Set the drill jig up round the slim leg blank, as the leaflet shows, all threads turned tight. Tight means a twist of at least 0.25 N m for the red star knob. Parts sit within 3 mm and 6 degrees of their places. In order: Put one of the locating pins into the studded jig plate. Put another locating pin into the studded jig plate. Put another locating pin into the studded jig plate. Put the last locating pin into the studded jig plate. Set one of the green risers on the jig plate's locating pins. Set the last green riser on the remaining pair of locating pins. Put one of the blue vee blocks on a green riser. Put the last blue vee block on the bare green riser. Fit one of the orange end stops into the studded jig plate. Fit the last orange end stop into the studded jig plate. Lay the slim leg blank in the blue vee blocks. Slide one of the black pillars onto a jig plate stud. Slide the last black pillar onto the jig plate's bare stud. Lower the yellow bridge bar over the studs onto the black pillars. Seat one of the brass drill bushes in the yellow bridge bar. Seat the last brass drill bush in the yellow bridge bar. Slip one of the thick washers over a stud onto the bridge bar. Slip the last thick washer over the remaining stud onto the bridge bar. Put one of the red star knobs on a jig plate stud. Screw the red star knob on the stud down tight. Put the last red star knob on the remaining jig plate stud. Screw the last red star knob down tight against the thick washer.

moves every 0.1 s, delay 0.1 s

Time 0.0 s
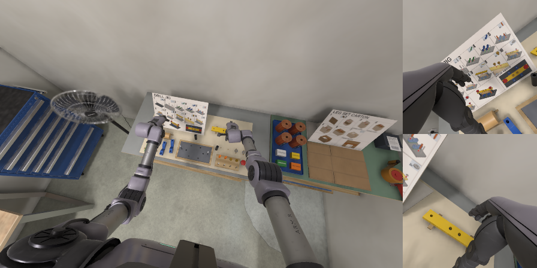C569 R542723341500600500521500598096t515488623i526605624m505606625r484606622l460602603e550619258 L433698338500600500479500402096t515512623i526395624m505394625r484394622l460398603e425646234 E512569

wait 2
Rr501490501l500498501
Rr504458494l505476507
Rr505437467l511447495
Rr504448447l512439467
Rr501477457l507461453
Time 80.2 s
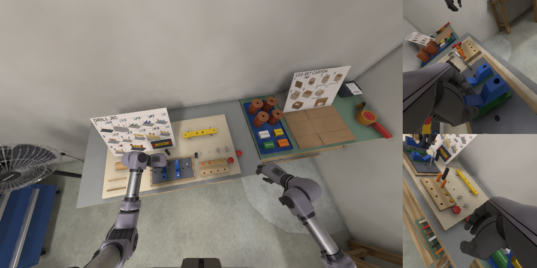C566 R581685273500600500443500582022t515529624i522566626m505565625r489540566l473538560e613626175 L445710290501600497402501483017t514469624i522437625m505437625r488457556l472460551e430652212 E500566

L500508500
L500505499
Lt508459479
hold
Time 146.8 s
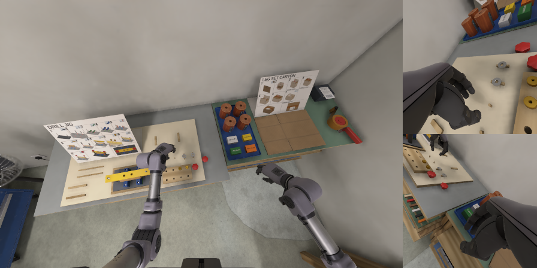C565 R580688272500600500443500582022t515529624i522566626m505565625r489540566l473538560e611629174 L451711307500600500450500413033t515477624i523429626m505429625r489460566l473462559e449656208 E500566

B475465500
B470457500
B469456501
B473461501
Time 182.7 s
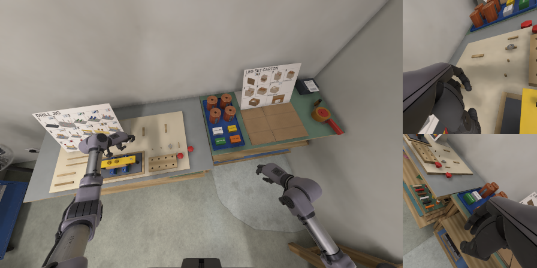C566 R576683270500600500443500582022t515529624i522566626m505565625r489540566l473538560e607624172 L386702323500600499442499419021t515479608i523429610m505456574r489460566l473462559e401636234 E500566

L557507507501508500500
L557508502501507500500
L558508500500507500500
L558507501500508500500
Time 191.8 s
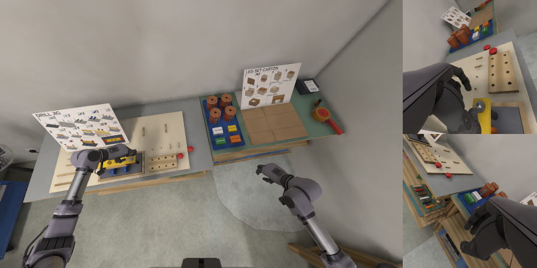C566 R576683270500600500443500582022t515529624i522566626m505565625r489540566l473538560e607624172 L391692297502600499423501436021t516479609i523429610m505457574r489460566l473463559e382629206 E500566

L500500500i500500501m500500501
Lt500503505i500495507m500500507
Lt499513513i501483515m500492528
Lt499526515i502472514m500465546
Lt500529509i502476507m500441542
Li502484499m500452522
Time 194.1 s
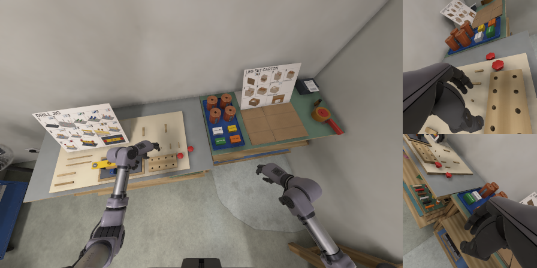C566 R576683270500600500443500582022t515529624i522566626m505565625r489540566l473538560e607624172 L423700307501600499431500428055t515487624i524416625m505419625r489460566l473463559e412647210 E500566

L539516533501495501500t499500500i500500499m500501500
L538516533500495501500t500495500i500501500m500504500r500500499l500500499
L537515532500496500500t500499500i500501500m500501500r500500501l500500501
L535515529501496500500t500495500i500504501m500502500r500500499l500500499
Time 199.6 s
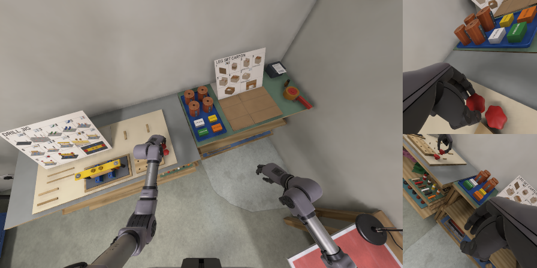C566 R578686272500600500443500582022t515529624i522566626m505565625r489540566l473538560e611627174 L434710322500600500486500401031t515478625i522432625m505433625r489460560l473463554e442653219 E500566

L475491488500480501500
L474491488500480501500
L474491487500480500500r500499499l500499499
L474491487500480500500
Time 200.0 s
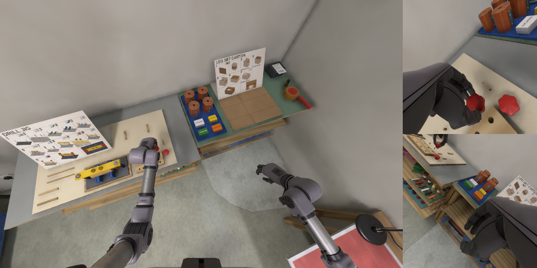C566 R579686272500600500443500582022t515529624i522566626m505565625r489540566l473538560e611627174 L422706316500600500519500402031t515478625i522432625m505433625r488459557l473462553e438654211 E500566

L474491488500480500500
L475491489500480500500r500499499l500499499
L475491488500480500500
L475491488499480500500
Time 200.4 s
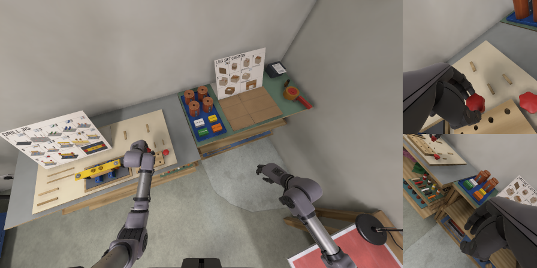C566 R579686272500600500443500582022t515529624i522566626m505565625r489540566l473538560e610627174 L412703311500600500543500410031t515478625i522432625m505433625r488458556l472461552e435654208 E500566

L474491488499480501500
L474491488500480501500
L474491487500479500500
L474491487500480500500
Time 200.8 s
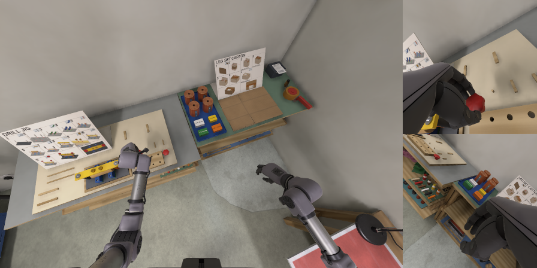C566 R579686272500600500443500582022t515529624i522566626m505565625r489540566l473538560e611627174 L401699306500600500568500426031t515478625i522432625m505433625r488457555l472460551e430654207 E500566

L475490489499481500500
L475491488499480500500
L474491488500480501500
L474491488500480501500
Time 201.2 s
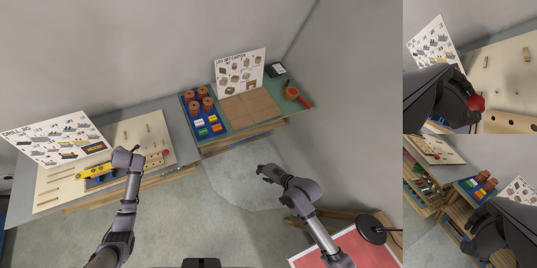C566 R579686272500600500443500582022t515529624i522566626m505565625r489540566l473538560e611627174 L391695301501600500586500449031t515478625i522432625m505433625r488457555l472460551e424652207 E500566

L475491488499480500500
L475490488499480500500
L474490488500480500500
L476492489500481500500
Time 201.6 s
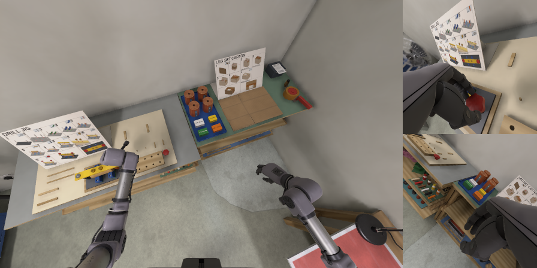C566 R579686272500600500443500582022t515529624i522566626m505565625r489540566l473538560e611627174 L380691296500600500597500476031t515478625i522432625m505433625r488457555l472460551e416650208 E500566

L480496491499485500500
L486500494499489500500
L493502496
L499503499
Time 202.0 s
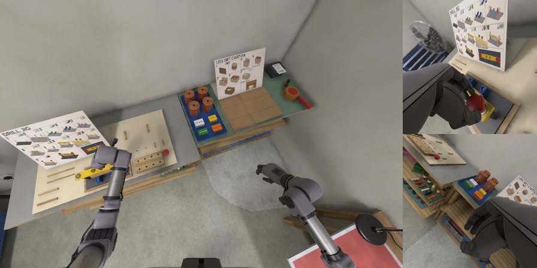C566 R578686272500600500443500582022t515529624i522566626m505565625r489540566l473538560e610627174 L371689292500600500600500499031t515478625i522432625m505433625r488457555l472460551e410648210 E500566

hold
hold
hold
hold
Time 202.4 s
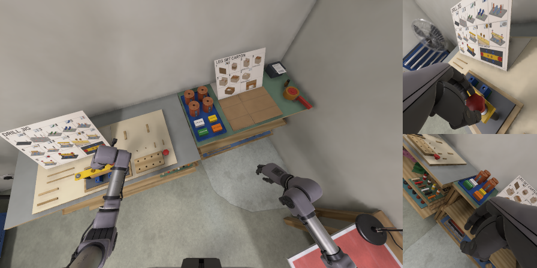C566 R578686272500600500443500582022t515529624i522566626m505565625r489540566l473538560e610627174 L371690291500600500600500500031t515478625i522432625m505433625r488457555l472460551e410648210 E500566

L500500499501500500500t504476494
L499501499501500499500
L499503499
L499504499500500499500
L500505499
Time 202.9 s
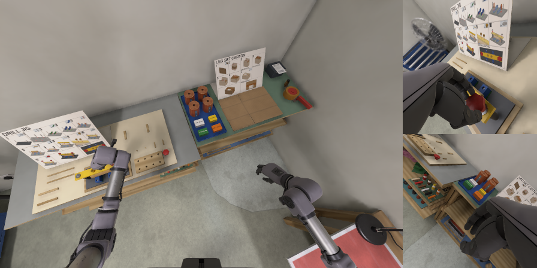C566 R578686272500600500443500582022t515529624i522566626m505565625r489540566l473538560e610627174 L371690291501600501600499500031t517478625i522432625m505433625r488457555l472460551e409648210 E500566

L500506499
hold
hold
hold
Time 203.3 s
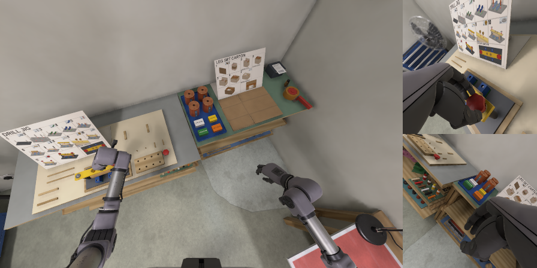C566 R579686272500600500443500582022t515529624i522566626m505565625r489540566l473538560e610627174 L371692291502600501600498500031t517478625i522432625m505433625r488457555l472460551e410648209 E500566

hold
Lt501476494i499512497
L499499501
hold
L499499501
hold
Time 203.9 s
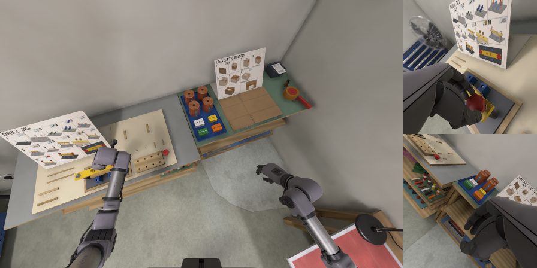C566 R579686272500600500443500582022t515529624i522566626m505565625r489540566l473538560e610627174 L371692291502600501600498500031t516478625i522432625m505433625r488457555l472460551e410648209 E500566

hold
L499502501500504502500t503467489i499516495m500514495
L500505501500512503500t503464487i499517494m500515494
L500505501500530502500
L499505501499548500500t505464487m500515494
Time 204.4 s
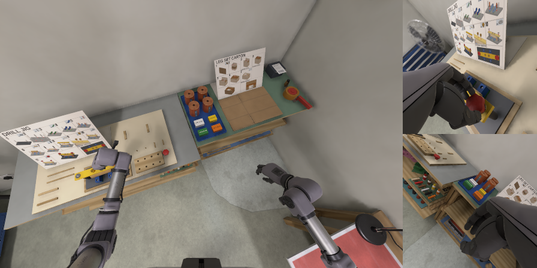C566 R579686272500600500443500582022t515529624i522566626m505565625r489540566l473538560e610627174 L371693291500600501599500488030t514478625i522433625m505433625r488457555l472460551e408647204 E500566

L499504500499558500500
L500504499500560500500t506463487
L500504499500560500500
L500504499500558500500
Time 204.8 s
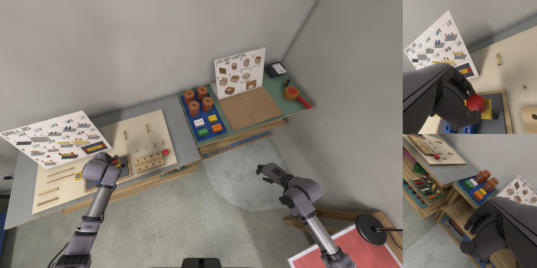C566 R578686272500600500443500582022t515529624i522566626m505565625r489540566l473538560e610627174 L371693292500600499567500426030t515479625i522433625m505434625r488457555l472460551e394638192 E500566

L500504498501553499500
L500504498501546499500
L499504498500541500500
L499505498499541500500
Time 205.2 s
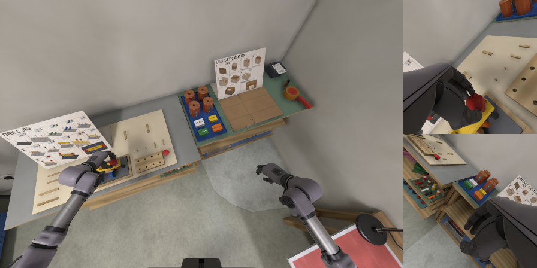C566 R578686272500600500443500582022t515529624i522566626m505565625r489540566l473538560e611627174 L371693292499600500499500400030t517478624i522432625m505434625r488457555l472460551e376621190 E500566

L499505497499541500500
L499504497500542499500
L499504497500549499500t501465488i498519495
L499504497499554499500
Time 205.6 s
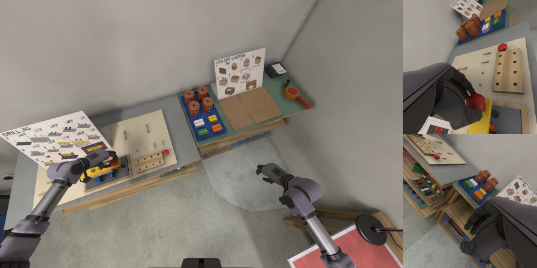C566 R579686272500600500443500582022t515529624i522566626m505565625r489540566l473538560e610627174 L371693292499600500443499418030t518477624i522431625m505433625r488457555l472460551e371616199 E500566

L499504497499557500500
L499504497499559500500t500468488i498522493m500518493
L499504497499560500500
L499504498498555501500
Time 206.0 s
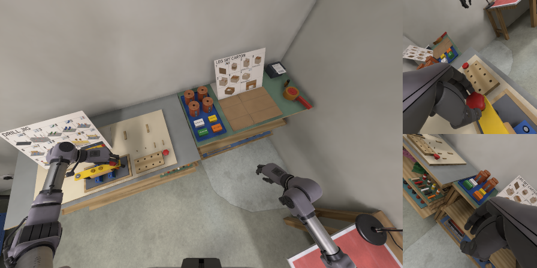C566 R579686272500600500443500582022t515529624i522566626m505565625r489540566l473538560e610627174 L371693292500600501401500485030t517475624i523429626m505431626r488457555l472460551e380625220 E500566

L499504498498540501500
L498504498499521501500t501478493i499516496m500514495
L498504498499508501500t500493499i500504499m500504499
Lt501500500i500499500m500500501
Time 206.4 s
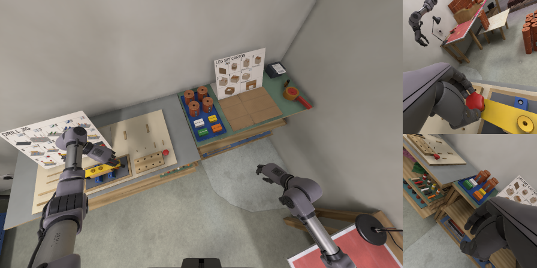C566 R579686272500600500443500582022t515529624i522566626m505565625r489540566l473538560e610627174 L371693291501600501409500540030t515475624i523430625m505431626r488457555l472460551e390628238 E500566

Lt501500500m500499500
L499503498500499501500t501501500i500499500
L499502499500495500500m500500499
L499501499500487500500t500503500i500498500m500498500
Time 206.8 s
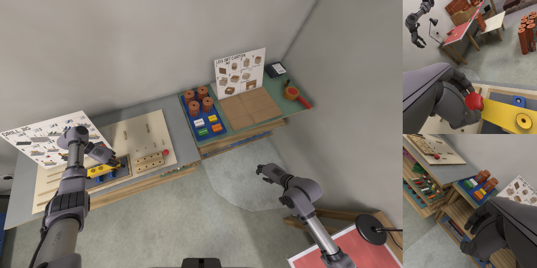C566 R579686272500600500443500582022t515529624i522566626m505565625r489540566l473538560e610627174 L371693291500600500409500542034t516477624i523427626m505428626r488457555l472460551e391628239 E500566

L499501499500469500500t500507500i501494500m500495500r500501503l500501503
L500501500500453500500m500495499r500503506l501502505
L500500499500446500500t500504500i500497500m500496499r500503507l501502506
L501500500501445499500t499501500i500501499m500499499r500501506l500501505
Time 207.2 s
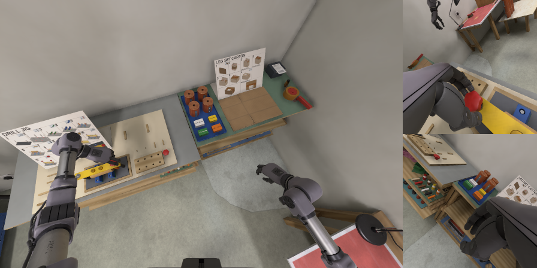C566 R578686272500600500443500582022t515529624i522566626m505565625r489540566l473538560e611627174 L371694291499600500400499502045t516482624i523422626m505423626r488459558l473461554e384627227 E500566

L501500500501444499500i500502500m500501500r500500505
L501500500501444499500l500500502
L501500500502450500500
L502500500502455500500
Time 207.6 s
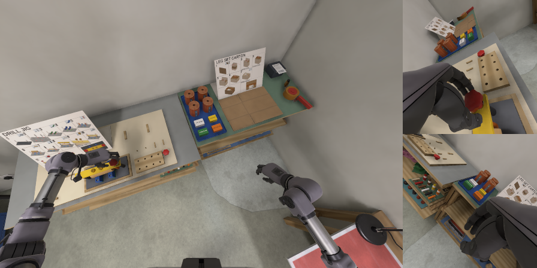C566 R578686272500600500443500582022t515529624i522566626m505565625r489540566l473538560e611627174 L370694291499600498428498430046t515484624i523423625m505423625r489460565l473462559e373618204 E500566

L503500501502459499500
L503500501502459499500
L502500501502459500500
L501500501501455500500
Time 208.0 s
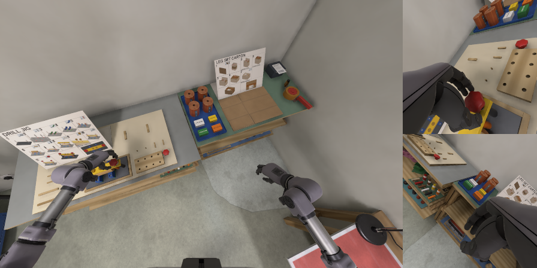C566 R578686272500600500443500582022t515529624i522566626m505565625r489540566l473538560e611627174 L371694291500600499483499401045t515483624i523423626m505423625r489460566l473462559e374618192 E500566

L501500501501449500500
L501500501501445501500
L500500500500444501500
L499500501500443501500
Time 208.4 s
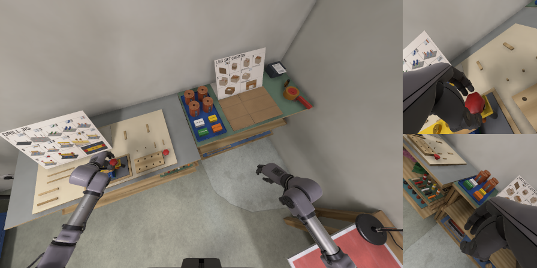C566 R578686272500600500443500582022t515529624i522566626m505565625r489540566l473538560e610627174 L371694291500600500550500413045t515483624i523423626m505423625r489460566l473462559e388633189 E500566

L499500501500444501500
L501500500500443501500
L501500500500443500500
L500500500499443500500
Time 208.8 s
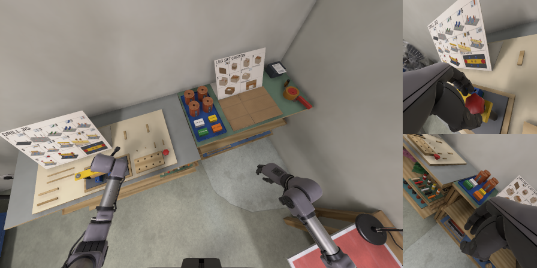C566 R579686272500600500443500582022t515529624i522566626m505565625r489540566l473538560e610627174 L370694291500600501599500486046t515484624i523423626m505423625r489460566l473462559e410648209 E500566

L500500500499444500500i500501500
L500499500499457501500t501499500i500505500m500504500
L501499500499475501500i499506500m500505500
L501500499499489500500i499506500m500505500
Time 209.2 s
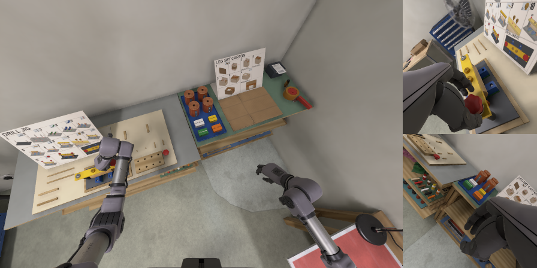C566 R578686272500600500443500582022t515529624i522566626m505565625r489540566l473538560e610627174 L370694291500600501587499549045t515484624i523425626m505424625r489460566l473462559e414647224 E500566

Li500504500m500505500
Lt500497500m500501500
Lt501487499i500506499m500504499r500500499l500500499
Lt500498500i500501500m500502500r500500501l500500501
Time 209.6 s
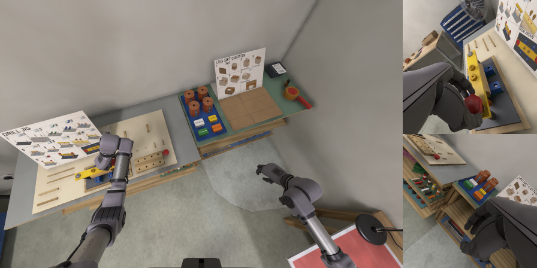C566 R578686272500600500443500582022t515529624i522566626m505565625r489540566l473538560e610627174 L370694291500600500582500557037t515482624i522431626m505430625r489460566l473462559e415647227 E500566

Lt500497500i500503500m500501500
Lt501485497i499509498m500506498r500500499l500500499
L500501499t502472493i499515496m500511496r500500497l500500497
Lt503471492i499515495m500511496
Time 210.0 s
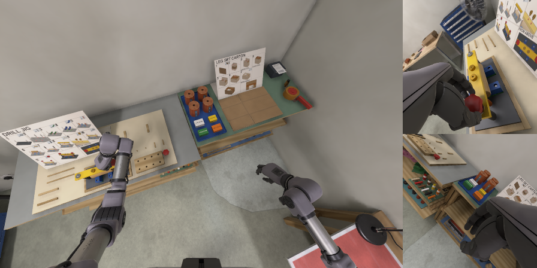C566 R579686272500600500443500582022t515529624i522566626m505565625r489540566l473538560e610627174 L370694291500600500582500557031t515479624i522433626m505433624r489460565l473462558e415647227 E500566

Lt502473492i499516495m500511496r500500497l500500498
Lt502477494i499514496m500509497r500500497l500500498
Lt502480495i499512497m500507498l500500498
L500501499499501500500t501484497i499509498m500505499r500500497l500500498
L500501499499505500500t501487497i499508498m500504499l500500498
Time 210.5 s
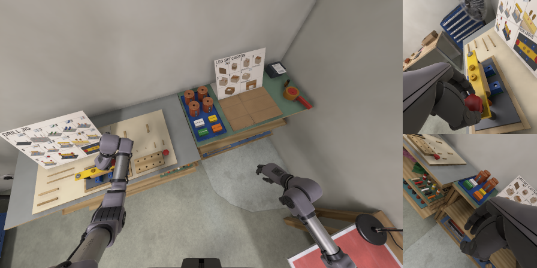C566 R578686272500600500443500582022t515529624i522566626m505565625r489540566l473538560e610627174 L370694291500600501582500557031t515479624i522433626m505433624r489460561l473462555e415647227 E500566

L500501499500514500500t501489498i499507498m500503499r500499497l500499498
L500501499500532500500t501491499i499506499m500502500l500499498
L501501500500548500500i499507499r500499498l500499498
L501501500500556500500t500488498i499508498m500503499r500499498
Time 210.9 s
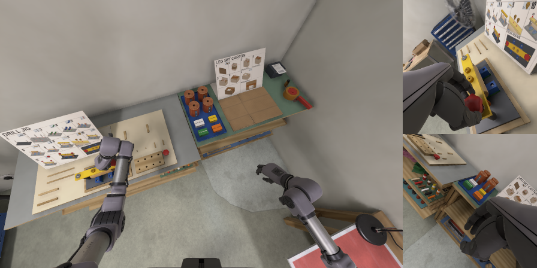C566 R578686272500600500443500582022t515529624i522566626m505565625r489540566l473538560e610627174 L370694291500600500593500537032t515480624i522433626m505433625r488459558l473462553e414648221 E500566

L501501499500555500500t500489498i499507498m500503499l500499499
L501501499501556500500t499491498m500502499r500499499
L501501498501556500500i500506499r500499500l500499499
L501501498500557500500t499490498i499507498
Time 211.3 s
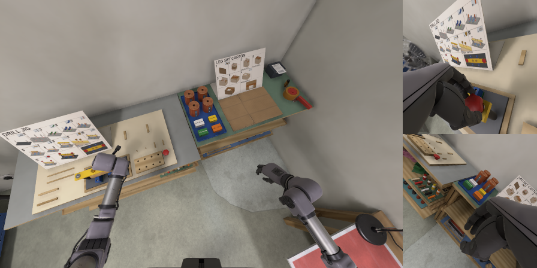C566 R579686272500600500443500582022t515529624i522566626m505565625r489540566l473538560e611627174 L371694292500600500592500460032t516480624i522433626m505433625r488458556l472461551e405646200 E500566

L501501498500557500500t499486498i499509498m500504499
L500501497500556499500t499485497i499510497m500505499
L499501497500554499500
L499501497500549500500t499487497
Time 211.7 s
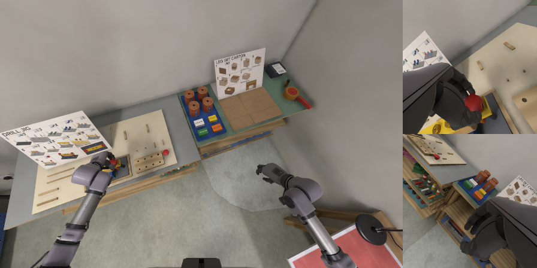C566 R579686272500600500443500582022t515529624i522566626m505565625r489540566l473538560e611627174 L372694292500600499534500406032t516479624i522432626m505433625r488457556l472460551e385630188 E500566

L498501497500543500500
L497501497500542500500t498488498
L497501497500541500500
L497501498499542500500t498487497i499512497m500506498
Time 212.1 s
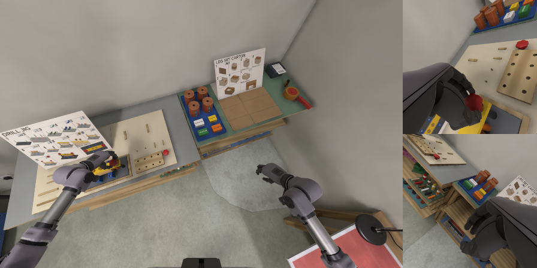C566 R579686272500600500443500582022t515529624i522566626m505565625r489540566l473538560e610627174 L372694291499600500462500408031t516478624i522431626m505432625r488457556l472460551e371616196 E500566

L497501498499546500500t498488497
L497501498499553500500t498489498i499511498
L497501498499555500500t498488498i499512497m500507498
L497501499499556500500i499513497m500508498
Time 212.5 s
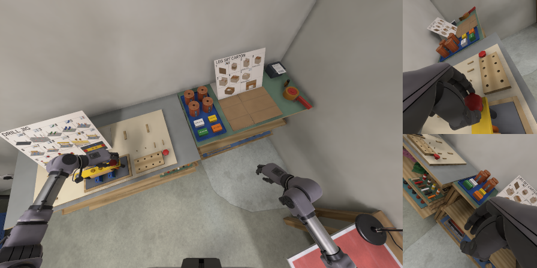C566 R579686272500600500443500582022t515529624i522566626m505565625r489540566l473538560e610627174 L372694291499600500412500453032t515477624i522430626m505431625r488457556l472460551e376623213 E500566

L497501499499556500500
L497501500499555500500t500489498i499511498
L498500500499542501500t500490498i499510498m500507498
L498500500499524501500t501492498i499509498m500505498
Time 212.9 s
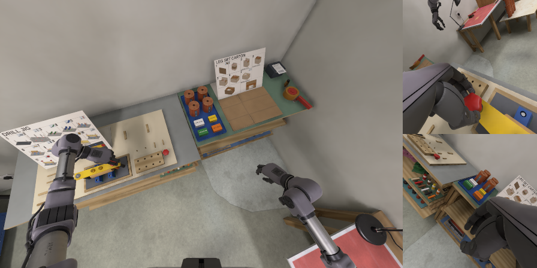C566 R579686272500600500443500582022t515529624i522566626m505565625r489540566l473538560e610627174 L371694290501600501402500521031t514477624i522431626m505431625r488457556l472460551e386627232 E500566

L498501500499511501500t500497499i500504499m500502499
Lt500499500i500499500m500499500
Lt500500501
L499500500500499501500t500501500i500499500m500499500
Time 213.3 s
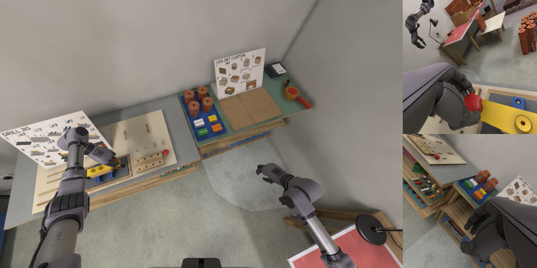C566 R578686272500600500443500582022t515529624i522566626m505565625r489540566l473538560e610627174 L371694290500600500409500542034t514478624i523429626m505430625r488457556l472460551e391628238 E500566

L500500500500496501500
L500500500500491500500t500502500i500498500m500498500
L500501501500475500500t500505500i501493499m500494500r500501502l500501502
L499501501500457500500t501504500m500493500r500501505l500501504
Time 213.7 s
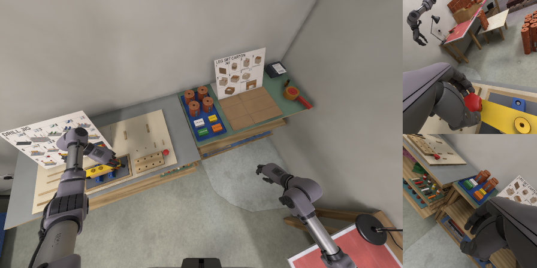C566 R579686272500600500443500582022t515529624i522566626m505565625r489540566l473538560e610627174 L371694290500600500407500536036t514479624i523428626m505428625r488457556l472460551e390628237 E500566

L499500499501447500500i500496500m500496500r500501505l501502505
L501499500501444500500m500499500r500501506l500502505
L502499501501444499500i500501500m500501500r500501505l500501504
L501500501501444499500r500501504l500500503
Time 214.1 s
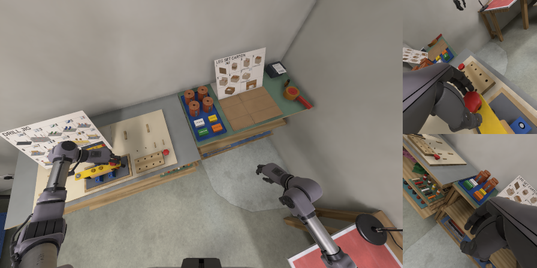C566 R578686272500600500443500582022t515529624i522566626m505565625r489540566l473538560e611627174 L371694291498600499405498470046t515483624i523422626m505422625r489459562l473462556e378624216 E500566

L501500500502449499500l500500502
L501500501502454500500
L501500501502458500500l500500501
L502500502502458500500
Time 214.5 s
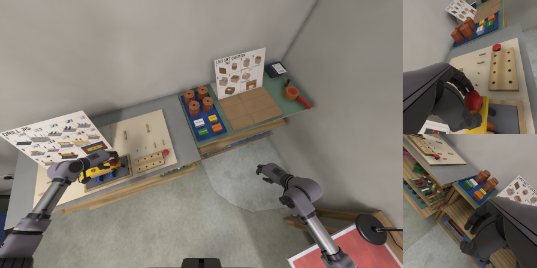C566 R578686272500600500443500582022t515529624i522566626m505565625r489540566l473538560e611627174 L371694291499600499450498413045t515483624i523423625m505423625r489460566l473463559e371616197 E500566

L502499501502459500500
L501499501501457500500
L500500501501451500500
L500500501501446501500
